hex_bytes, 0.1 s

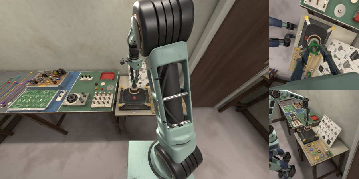R -2 475 524, 0 100 0, -59 0 81, 45. Base. Camera 752, 0 75 66, 100 0 0

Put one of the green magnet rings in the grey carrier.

8007FF80E800800800B27800800800
